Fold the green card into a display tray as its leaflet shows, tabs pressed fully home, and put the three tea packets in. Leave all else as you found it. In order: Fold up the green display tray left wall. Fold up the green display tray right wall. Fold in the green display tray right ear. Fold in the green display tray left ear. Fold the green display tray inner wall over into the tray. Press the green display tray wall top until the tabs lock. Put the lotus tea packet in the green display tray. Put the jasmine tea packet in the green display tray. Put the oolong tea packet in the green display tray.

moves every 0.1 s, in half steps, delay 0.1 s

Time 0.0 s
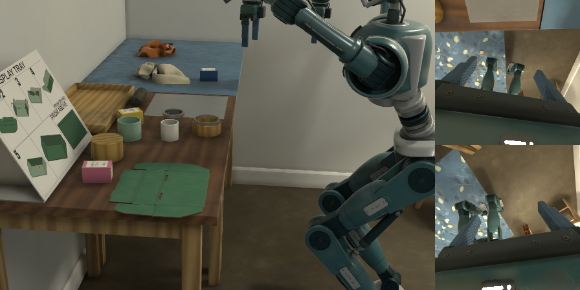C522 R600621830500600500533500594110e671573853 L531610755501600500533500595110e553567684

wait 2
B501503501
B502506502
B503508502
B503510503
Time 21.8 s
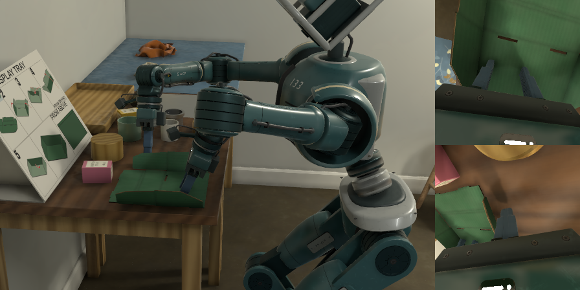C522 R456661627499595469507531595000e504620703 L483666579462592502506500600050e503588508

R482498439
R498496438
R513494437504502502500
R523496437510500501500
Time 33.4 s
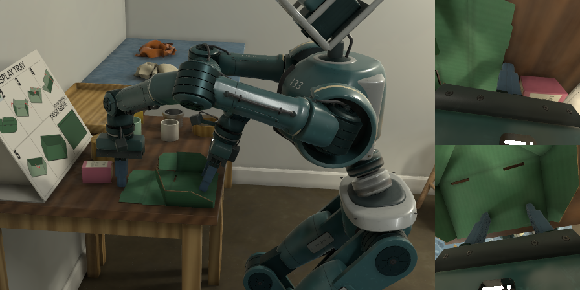C522 R495664596462592503507500600070e493604665 L445667592500600500400500506000e492585540

R502508500 L504492500
L504482500
L506470500
L510460501
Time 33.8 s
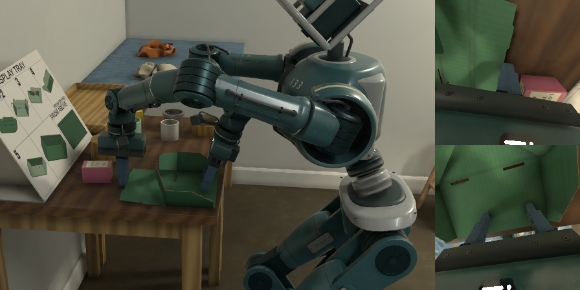C522 R496664596462592503507500600070e493604665 L446665592499600500400499506000e493583540

L520448499
L528440498
L540438499
L542444499
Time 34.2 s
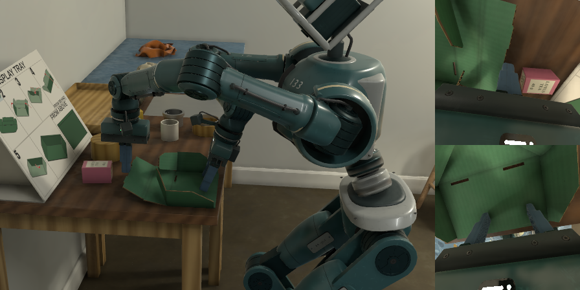C522 R496664596462593503507500600070e493604665 L449655592499600500400499506000e496578537

L498478502
L450514504
L442548504e473542536
L464562501e480538525
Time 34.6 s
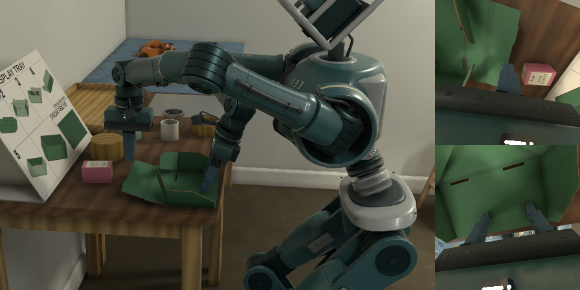C522 R496664596462593503507500600070e493604665 L448650592499600500400499506000e496576537

L486566501e485532511
L500558500e490524503
L512534499
L518510497
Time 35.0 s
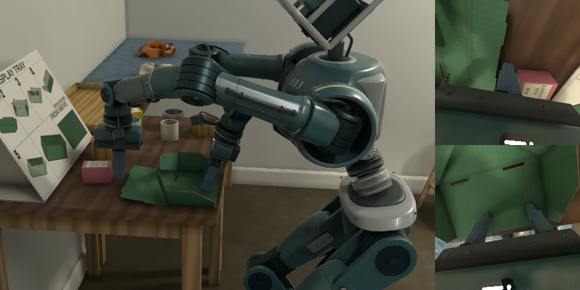C522 R496664596462593503507500600070e493604665 L444663593500600500400500506000e493583541

L516488497
L516476499
L524464500
L534456498
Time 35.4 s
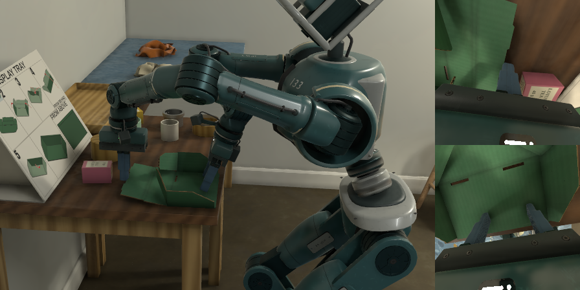C522 R496664596463593503507500600070e493604665 L447662592499600500400499506000e494581538

L546454499500502496500
L554458498
L560464498
L564470499498502496540
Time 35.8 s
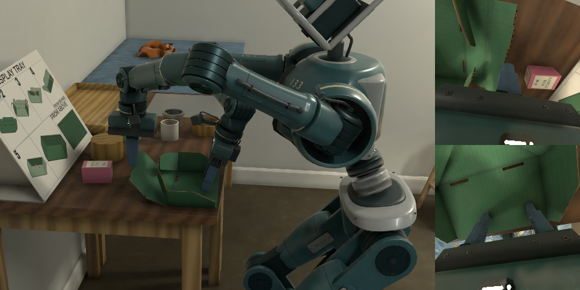C522 R496664596463593503507500600070e493604665 L453651592498600500400498506000e498574534

L554480498498502496540
L544488497500500496540e517478487
L536492497500500496540
L536494497500500496540
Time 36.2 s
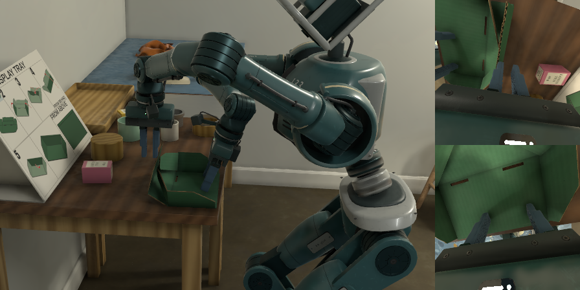C522 R496664596463593503507500600070e493604665 L464646591498600500400498506021e503568530

R496508500 L534500496498500498536
L532504496
L528512496500500498500
L526516496
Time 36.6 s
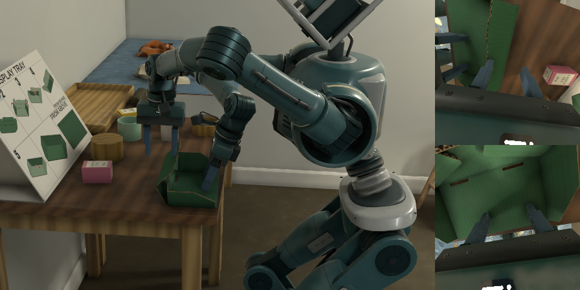C522 R496664596463593503507500600070e493604665 L470645591499600500400499506057e505565528

L522524496
L518532497
L512540497
L508544497498502500460
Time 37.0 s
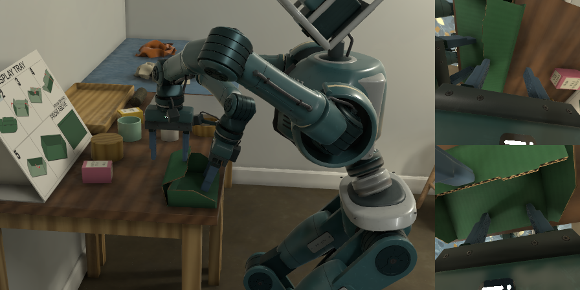C522 R496664596463593503507500600070e493604665 L475648591500600501400500506066e505566527

L506544496498502502460
L504544496500500504460e493506510
L504546496500500506460e495504512
L498558498500500506460e491510513
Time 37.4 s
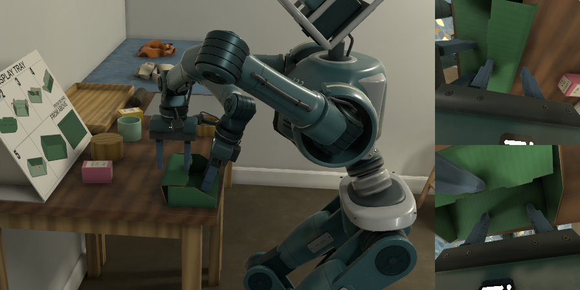C522 R496664596462593503507500600070e493604665 L478654590500600500400500506049e504567527

L496556498500500504460
L492548497500502504464
L490526497
L492508499
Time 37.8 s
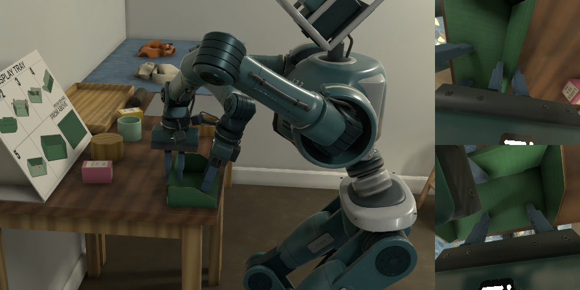C522 R496664596463593503507500600070e493605665 L477661590497600500400497506013e503569529

L492508499498500498500
L492508499498502496500
L490508499498502496500
L492508499500502496500
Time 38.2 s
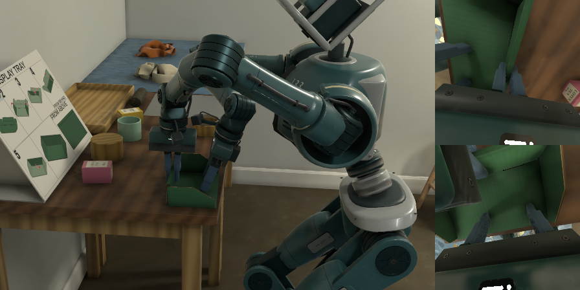C522 R496664595462593503507500600070e493605665 L477661590500600500400500506008e502570529

hold
L492508497500500498500
hold
hold
L496514498500500500508
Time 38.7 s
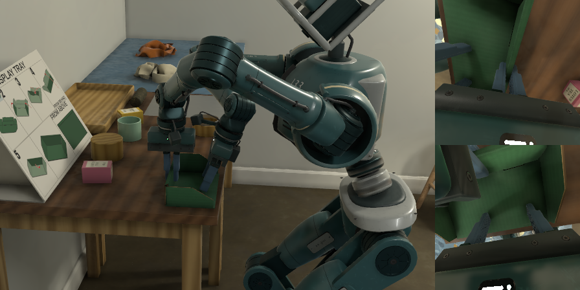C522 R496664595462592503507500600070e493604665 L476661590501600500400501506008e501570529

L500522498500500502500e492514495
L500528498e488522493
L500530498e486526495
L500526498e490518499
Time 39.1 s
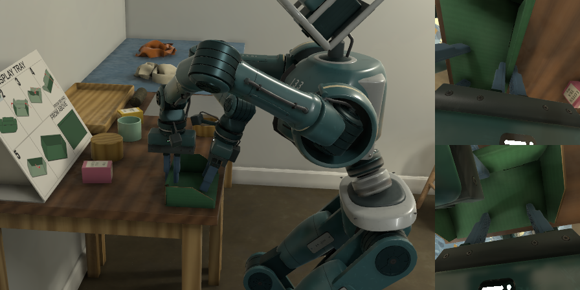C522 R496664595462592503507500600070e493604665 L476663590500600500400500506009e501572528

L500520498e494510502
Le496506502
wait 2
L500514498498500500515
hold
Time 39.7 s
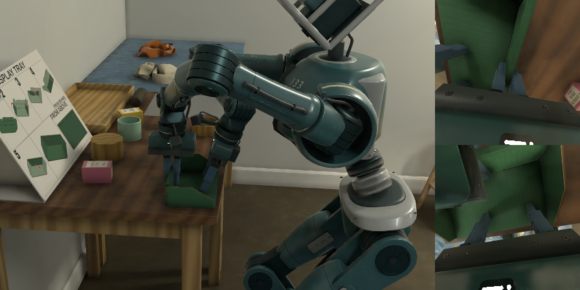C522 R496664595462592503507500600070e493604665 L476664590500600500400500506009e500574528

hold
hold
L500486500
L500462500
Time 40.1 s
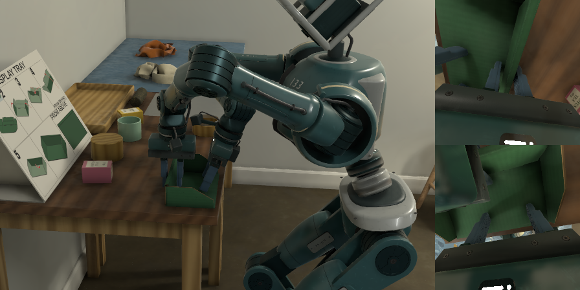C522 R496664595462593503507500600070e493604665 L477666590500600500400500506024e499574528

L500440500
L500428500
L484426499500500500540
L458430495500498500540
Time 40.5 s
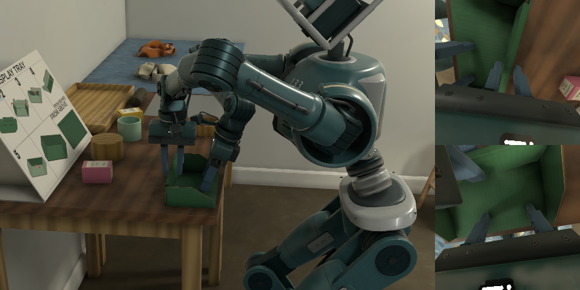C522 R496664595462593503507500600070e493604665 L477655590500600500400500506024e503570526

R500492500 L430446495500496500540
R498464500 L412468498500494498540e486508525
R496430500 L406488501500492498540
R494410500 L402494503500490500540
